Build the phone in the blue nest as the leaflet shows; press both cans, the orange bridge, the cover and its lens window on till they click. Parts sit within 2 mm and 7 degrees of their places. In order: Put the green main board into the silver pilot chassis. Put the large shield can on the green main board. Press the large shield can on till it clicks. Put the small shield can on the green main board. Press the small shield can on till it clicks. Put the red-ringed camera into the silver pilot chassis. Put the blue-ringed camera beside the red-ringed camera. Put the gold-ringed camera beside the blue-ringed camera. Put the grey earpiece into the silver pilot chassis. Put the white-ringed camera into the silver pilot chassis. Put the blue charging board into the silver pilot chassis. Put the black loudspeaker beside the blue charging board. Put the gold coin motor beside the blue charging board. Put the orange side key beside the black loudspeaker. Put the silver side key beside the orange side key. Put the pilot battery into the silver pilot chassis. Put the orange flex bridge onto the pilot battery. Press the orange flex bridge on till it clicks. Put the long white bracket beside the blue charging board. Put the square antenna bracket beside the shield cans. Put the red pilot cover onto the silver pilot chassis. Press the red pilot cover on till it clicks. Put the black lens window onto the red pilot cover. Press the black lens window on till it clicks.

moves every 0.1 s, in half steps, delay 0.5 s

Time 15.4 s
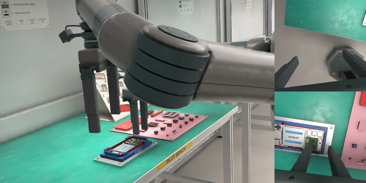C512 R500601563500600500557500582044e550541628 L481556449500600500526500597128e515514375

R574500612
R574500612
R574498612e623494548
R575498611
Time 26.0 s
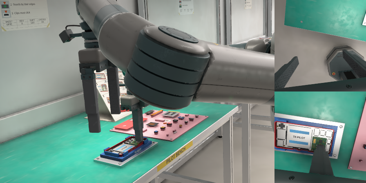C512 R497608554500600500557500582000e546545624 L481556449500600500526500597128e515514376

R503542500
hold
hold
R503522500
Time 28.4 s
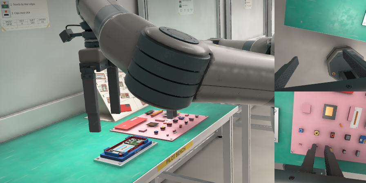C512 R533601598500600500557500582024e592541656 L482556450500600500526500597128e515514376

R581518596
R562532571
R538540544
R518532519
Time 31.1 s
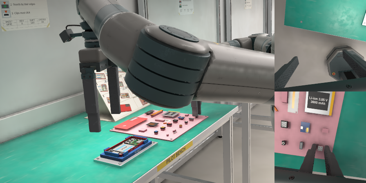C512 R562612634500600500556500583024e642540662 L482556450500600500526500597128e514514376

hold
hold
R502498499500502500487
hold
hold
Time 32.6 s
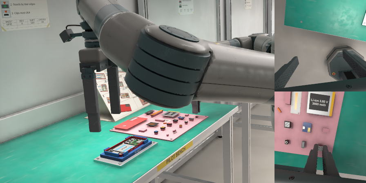C512 R561607633500600500556500583013e642539662 L482556450500600500526500597128e514514376

R411498394
R410498396
R408498394498500501500
R408498394
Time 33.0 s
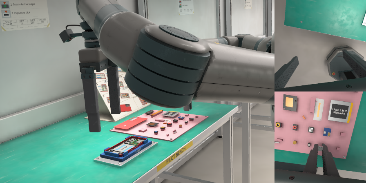C512 R549601619500600501556499583013e625539662 L481556450500600500526500597128e514514376

R408498394e366502440
R408498394e368496431
R408498394
R410498396
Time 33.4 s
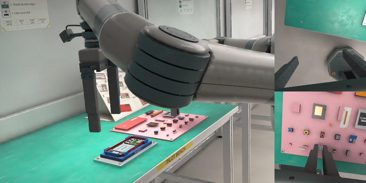C512 R533601601500600501556499583013e599540658 L482556450500600500526500597128e514514376

R410498396
R411502397
R415506402
R430516418
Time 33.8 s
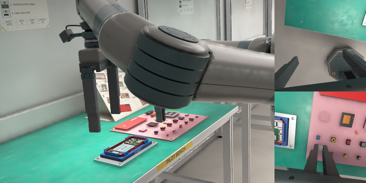C512 R517601584501600500556499583013e576540649 L481556450500600500526500597128e515514376

R451528442
R472530468
hold
hold
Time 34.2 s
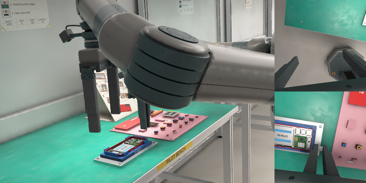C512 R502601566501600500556499583013e556540634 L481556449500600500526500597128e515514376

hold
R503500500
hold
hold
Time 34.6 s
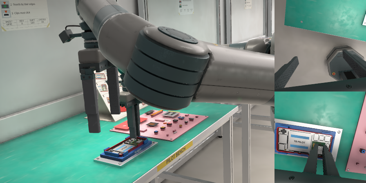C512 R493606557500600500556499583013e546543623 L481556449500600500526500597128e515514376

hold
hold
R502498503
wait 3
R503502500
R503508500500502500500
R503510500
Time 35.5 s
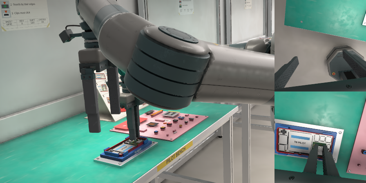C512 R493606556500600500556500583013e546544623 L481556449500600500526500597128e515514376

R503510500
hold
R501502502
hold
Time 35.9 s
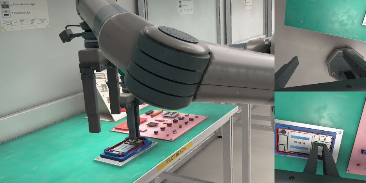C512 R493606557500600500556500583013e546544623 L481556449500600500526500597128e515514376

hold
R503498500500500500510
R503498500500500500504
hold
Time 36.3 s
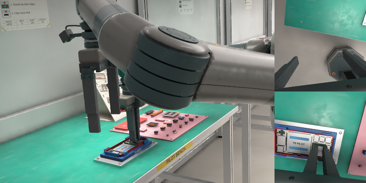C512 R493608557500600500557500582013e546545623 L481556449500600500526500597128e515514376

hold
hold
R503494500
R503492500
R501490502
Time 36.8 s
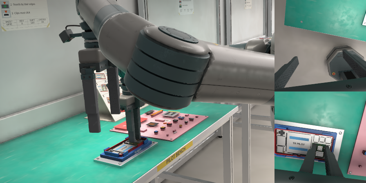C512 R493608557500600500557500582021e546545623 L481556449500600500526500597128e515514376

R501492502
hold
hold
R503498500500500500483
hold
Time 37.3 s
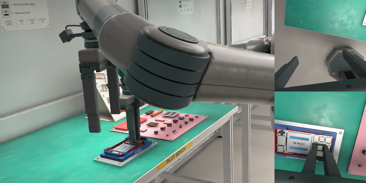C512 R493608557500600500557500582017e546545623 L481556449500600500526500597128e515514376

hold
hold
hold
R502504499
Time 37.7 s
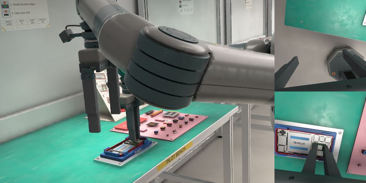C512 R493607557500600500557500582017e546544623 L481556449500600500526500597128e515514376

R502510499
R502514499
R503514500
R503516500e499504498
R503526500
R503534500
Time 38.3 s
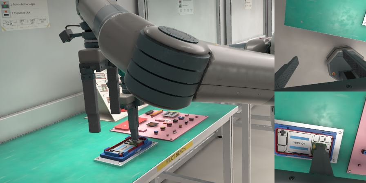C512 R493607557500600500557500582000e546544623 L481556449500600500526500597128e515514376

R503540500
R503542500
hold
hold
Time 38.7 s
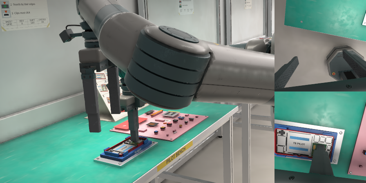C512 R493608556500600500557500582000e546545623 L482556449500600500526500597128e515514376

R503522500
R503504500
R503490500
R505476503
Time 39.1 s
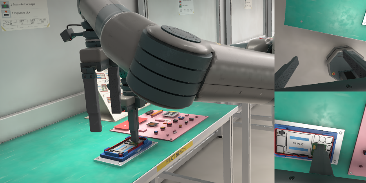C512 R493609556500600500557500582000e546545623 L482556449500600500526500597128e514514376

R514460517
R530450538
R549460566
R565476592
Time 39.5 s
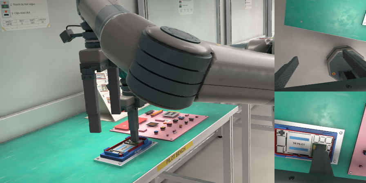C512 R493609556501600500557499582000e545545623 L482556449500600500526500597128e514514376

R576490608e591492586
R579496613500498500523
R582498613
R584498612
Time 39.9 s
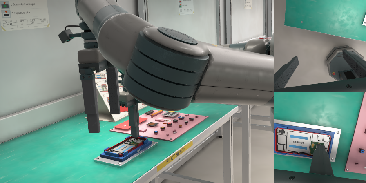C512 R494604559500600500557500582000e547542625 L481556449500600500526500597128e515514376

R582500613
R581500612
R579508609
R571518599
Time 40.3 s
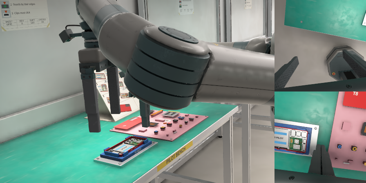C512 R506601575500600500557500582016e562540639 L481556449500600500526500597128e515514376

R553532573
R532538544
R515528519
hold
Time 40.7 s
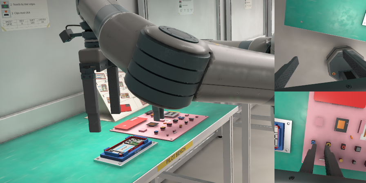C512 R519601594499600500556500583023e582541652 L482556449500600500526500597128e515514376

R503504500500498500500 L502500499
hold
hold
hold
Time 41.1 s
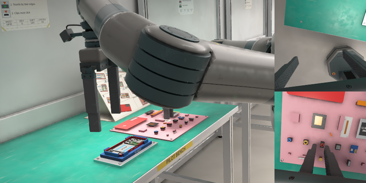C512 R529605608500600500556500583023e598543658 L482556450500600500526500597128e515514376

R502512499500504500500e497496500
R502524499500506500500e496506498
R502526499e496506498
hold
